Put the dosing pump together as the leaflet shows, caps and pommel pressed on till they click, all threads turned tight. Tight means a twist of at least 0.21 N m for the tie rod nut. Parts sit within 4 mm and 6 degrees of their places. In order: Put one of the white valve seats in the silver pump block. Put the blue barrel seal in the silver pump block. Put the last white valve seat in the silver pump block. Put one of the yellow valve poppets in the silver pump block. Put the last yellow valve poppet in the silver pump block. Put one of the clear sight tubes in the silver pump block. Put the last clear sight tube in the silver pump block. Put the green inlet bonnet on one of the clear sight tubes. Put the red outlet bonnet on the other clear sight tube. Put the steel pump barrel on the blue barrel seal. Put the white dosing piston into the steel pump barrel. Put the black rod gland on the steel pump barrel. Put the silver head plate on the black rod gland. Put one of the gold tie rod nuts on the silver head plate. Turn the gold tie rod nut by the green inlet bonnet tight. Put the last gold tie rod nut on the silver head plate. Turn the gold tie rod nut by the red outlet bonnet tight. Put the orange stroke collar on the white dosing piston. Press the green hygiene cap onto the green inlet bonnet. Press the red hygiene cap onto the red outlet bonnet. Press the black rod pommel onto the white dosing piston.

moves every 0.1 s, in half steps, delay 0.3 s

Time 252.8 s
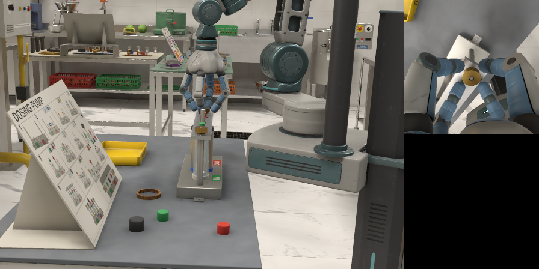C513 R506568625500600500596500473038t500472657i528500657m500528657r471500658e570471639

hold
Rt500503501m500496500r506500500
Rt500503500i495500500m500496500r504500500
Rt500504500i495500500m500496500r499500500
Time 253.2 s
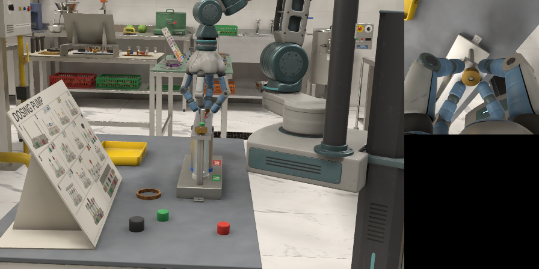C513 R507569625500600500596500473033t500474657i525500657m500526657r475500657e570471639

Rt500505500m500496500
Ri501500500m500501500
Rt500502499i495500498m500495498r506500498
Rt500506496i488500494m500488494r514500495
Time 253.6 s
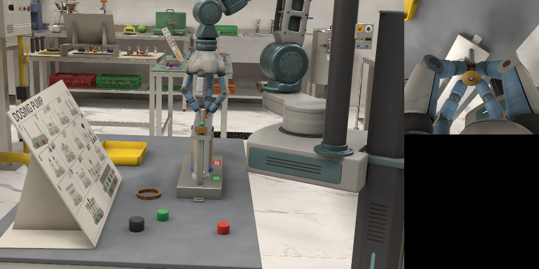C513 R507568625500600500596500473027t500477657i522500658m500523658r475500658e570471639

Rt500510494i481500490m500481490r520500491
R500500500500524500500t500507497i487500494m500487494r513500495
R500500500500570500500t500506497
R500498500500602500500i487500494m500487494r513500494
R500498500500612500500t500508496i485500493m500485493r515500493
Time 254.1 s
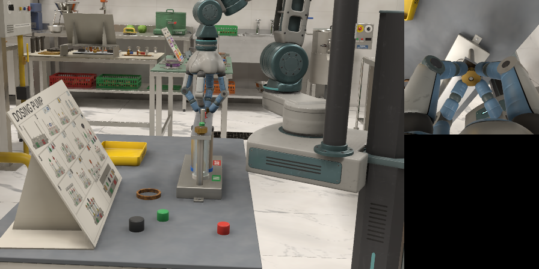C513 R506569625500600500596500473024t500478656i520500657m500522657r477500657e570471639

R499500501500612500500t500509496i483500492m500484492r517500492
R499500501500612500500i482500491m500483491r518500491
R499498501500614500500t500509496
R499498501500614500500
